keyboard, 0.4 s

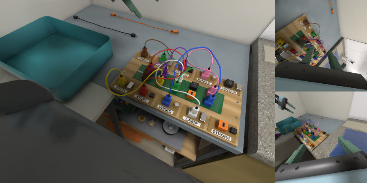R 447 164 15, -34 40 85, 93 -1 38, 110. L 22 143 379, 57 79 23, 76 -61 21, 48. Base. Head 28 55. Camera 1264, 0 82 57, 100 0 0

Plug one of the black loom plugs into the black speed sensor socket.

B 48 2 -0.2
